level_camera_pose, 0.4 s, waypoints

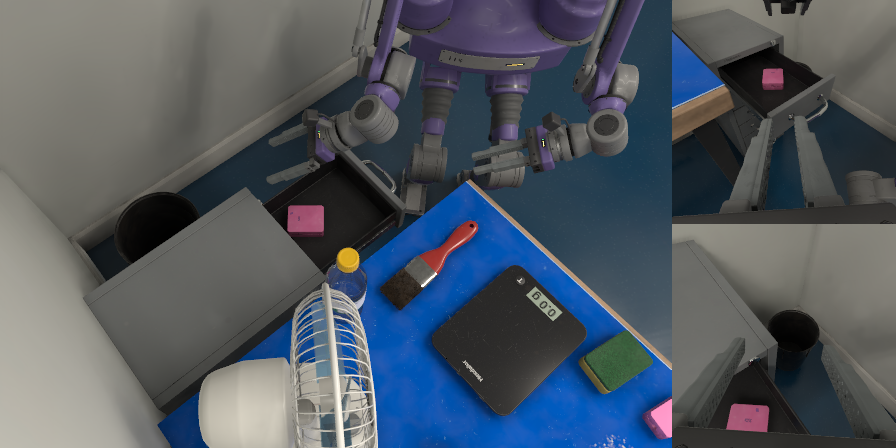R -113 990 645, -82 58 0, 0 -1 100, 80. L 301 974 630, -89 46 2, -2 -8 100, 21. Camera 1707, 1 89 45, 100 -1 0
R472748411418558500500499600080 L575743408411546502498492600021

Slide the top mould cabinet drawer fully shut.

R462741416418557500499499600080 L556755420420560505503496600000
